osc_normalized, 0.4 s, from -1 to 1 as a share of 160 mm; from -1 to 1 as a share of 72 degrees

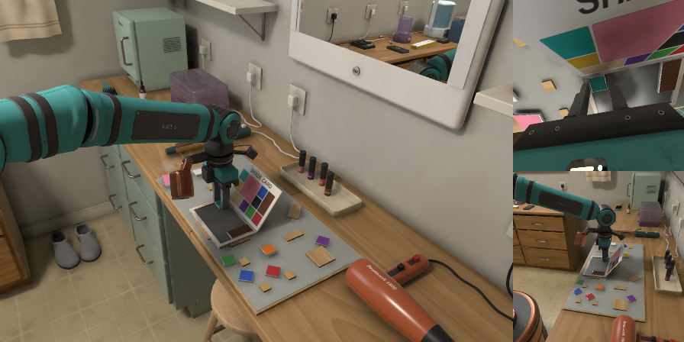R 635 361 31, 0 0 -100, 19 -98 0, 33. Base. Camera 393 -461 663, 32 78 -53, 93 -37 3

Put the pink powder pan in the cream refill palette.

[-0.168, 0.288, 0.181, -0.002, 0.002, -0.043, 0.39, 0.000, 0.000, 0.000]
